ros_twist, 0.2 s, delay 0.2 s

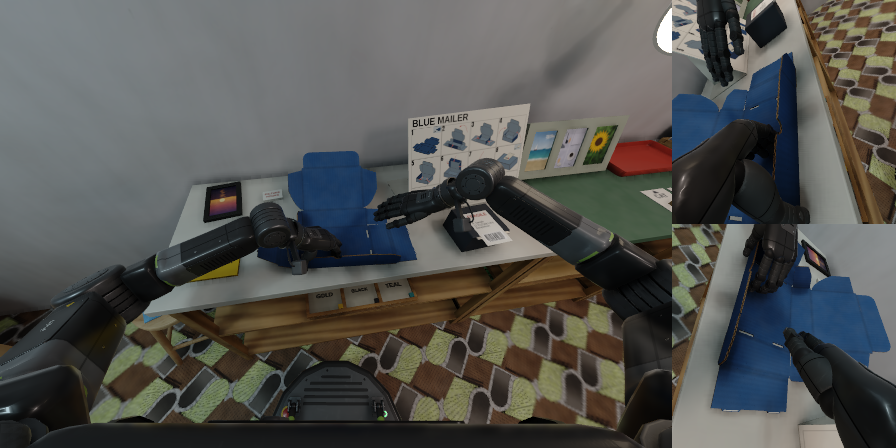R 484 -212 895, 10 -14 -98, 35 93 -10, 28, tips 55 104 74, 27 144 97, 4 151 105, -18 145 97, -40 123 85. L 405 42 839, -1 5 -100, -48 88 5, 77, tips 15 0 124, 22 -93 126, 4 -92 125, -12 -94 122, -28 -95 107. Base. Head 0 48. Camera 86 -1 1385, 64 0 -77, 0 -100 0

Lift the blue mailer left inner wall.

right_twist: {linear: {x: 0.080, y: -0.082, z: 0.059}, angular: {x: -0.32, y: -0.37, z: -0.38}}
right_gripper: {position: 0.029}
right_thumb: {thumb_x: 0.000, thumb_y: 0.000, thumb_z: 0.000}
right_index: {index_x: 0.000, index_y: 0.000, index_z: 0.000}
right_middle: {middle_x: 0.000, middle_y: 0.000, middle_z: 0.000}
right_ring: {ring_x: 0.000, ring_y: 0.000, ring_z: 0.000}
right_little: {little_x: 0.000, little_y: 0.000, little_z: 0.000}
left_twist: {linear: {x: 0.000, y: 0.000, z: 0.000}, angular: {x: 0.00, y: 0.00, z: 0.00}}
left_gripper: {position: 0.079}
left_thumb: {thumb_x: 0.000, thumb_y: 0.000, thumb_z: 0.000}
left_index: {index_x: 0.000, index_y: 0.000, index_z: 0.000}
left_middle: {middle_x: -0.001, middle_y: -0.006, middle_z: -0.003}
left_ring: {ring_x: 0.000, ring_y: 0.000, ring_z: 0.000}
left_little: {little_x: 0.000, little_y: 0.000, little_z: 0.000}
cmd_vel: {linear: {x: 0.000, y: 0.000}, angular: {z: 0.00}}
head: {pan: 0.00, tilt: 0.00}
